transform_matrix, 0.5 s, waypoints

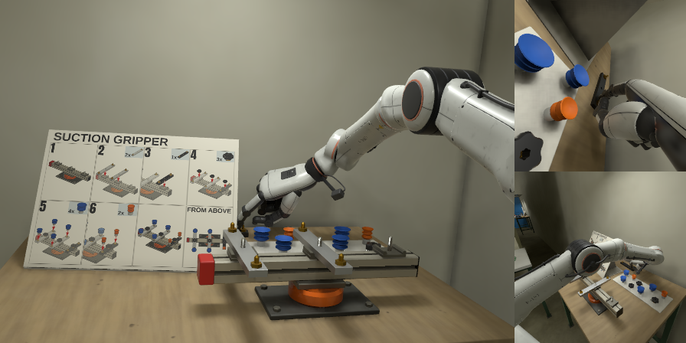R 875 -260 26, 41 -17 -90, 56 82 11, 0, tips 46 111 134, 41 156 172, 8 57 91, -14 54 83, -31 53 77. Base. Camera -34 497 363, 78 -60 -16, -60 -80 6
matrix: -0.717 0.564 0.409 0.875 0.549 0.819 -0.166 -0.260 -0.429 0.105 -0.897 0.026; gripper: 0.000; thumb: 0.046 0.111 0.134; index: 0.041 0.156 0.172; middle: 0.008 0.057 0.091; ring: -0.014 0.054 0.083; little: -0.031 0.053 0.077
base: 0.000 0.000 0.000

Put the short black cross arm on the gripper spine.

matrix: -0.729 0.569 0.379 0.839 0.550 0.818 -0.169 -0.329 -0.406 0.085 -0.910 0.026; thumb: 0.046 0.111 0.135; index: 0.041 0.155 0.173
